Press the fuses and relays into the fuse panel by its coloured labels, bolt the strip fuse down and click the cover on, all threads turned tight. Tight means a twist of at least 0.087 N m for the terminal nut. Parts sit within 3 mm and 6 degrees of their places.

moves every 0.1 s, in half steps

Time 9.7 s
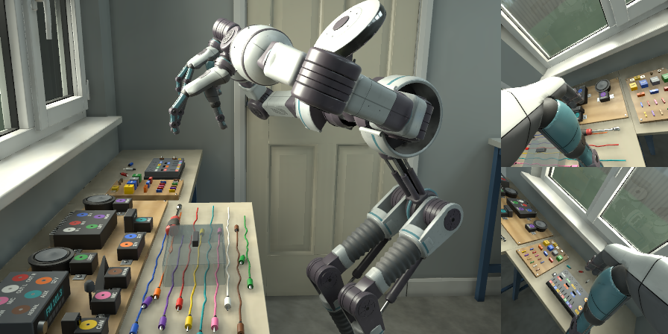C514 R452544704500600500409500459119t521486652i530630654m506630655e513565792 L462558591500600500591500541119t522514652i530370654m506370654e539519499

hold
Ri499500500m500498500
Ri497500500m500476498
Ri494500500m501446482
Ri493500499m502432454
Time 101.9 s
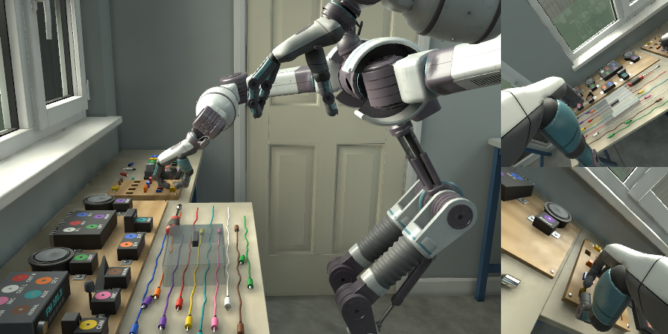C514 R435613624495599509400495502003t524539634i527572635m509554588e484543731 L521530479500600500600500500119t522514652i530370654m506370654e659496478

R500462506m500500496e500476506
R497452516e505468518
R493456544t501511495i501490494m500500496e519470545
R489472575e536478568
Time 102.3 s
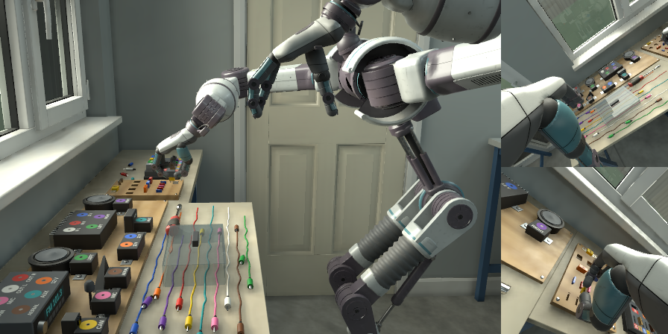C514 R435604628495599509400495502003t524540634i527572636m509554584e486537736 L521530479500600500600500500119t522514652i530370654m506370654e659496478

R486488595500500500500m500500496e547484579
R486494601e555488584
R486500601e559490582
R486500601m500502498e561492576
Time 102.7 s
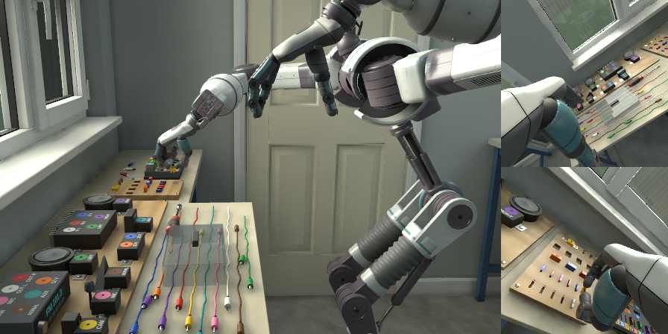C514 R432603649495599509400495502003t524540634i527572636m509554580e497535753 L521530480500600500600500500119t522514652i530370654m506370654e659496478

R486498601e562490570
R488500601e562490564
R486500601e564490562
R486500601e565494556
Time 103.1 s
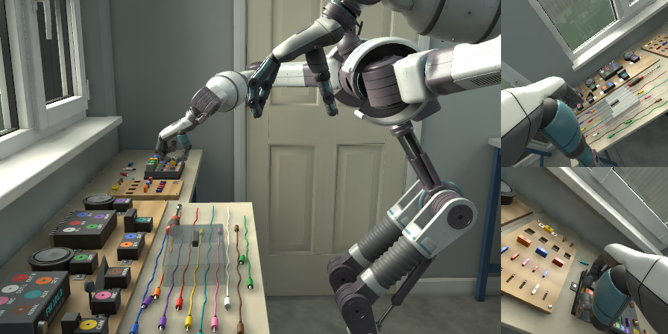C514 R428603671495599509400495502004t524540634i527572636m509556578e511533768 L521530479500600500600500500119t522514652i530370654m506370654e659496478

R486500597e563494552
R489502587e555490544
R492512558e536502526
R496520528e517508511
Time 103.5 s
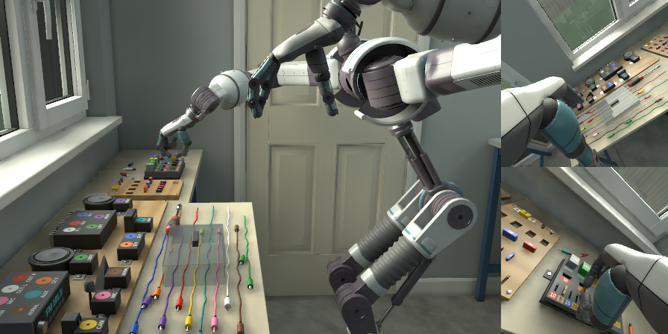C514 R426604689495599509400495502004t524540634i527572636m509556578e522532777 L521530480500600500600500500119t522514652i530370654m506370654e659496478

R498516508
R498506502
hold
hold
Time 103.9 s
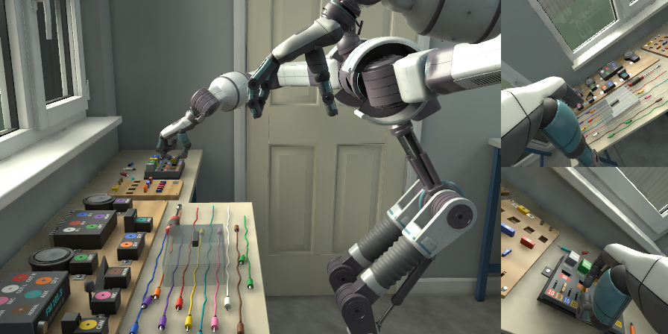C514 R426606690495599509400495502004t524540634i527572636m509556578e522532777 L521530479500600500600500500119t522514652i530370654m506370654e659496478

R502510500492500500500
R502520500486500499500
R500522502490500499500
R500516502
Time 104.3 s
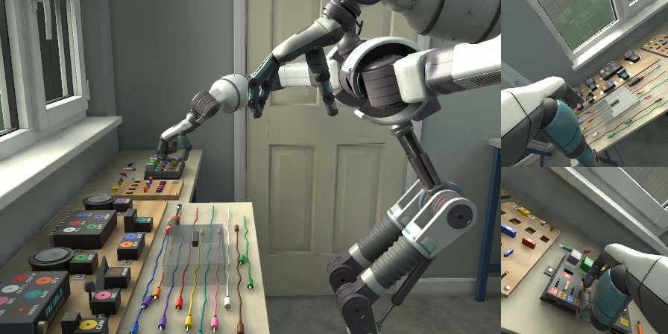C514 R426609690496600503400496503004t524540634i527572636m509556578e524534778 L521530480500600500600500500119t522514652i530370654m506370654e659496478

hold
hold
hold
R500502500
